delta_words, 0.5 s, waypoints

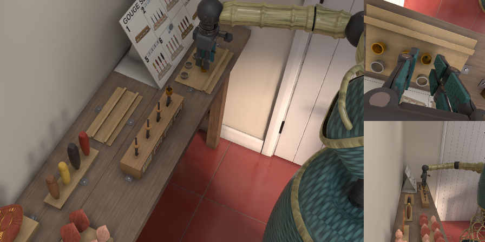R 128 1437 1299, 0 100 0, -43 0 -90, 30. Base. Camera 1497, 3 81 58, 100 -3 0

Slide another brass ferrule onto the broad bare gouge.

R left 2 down 31 near 4 tipaway 0 B500500500
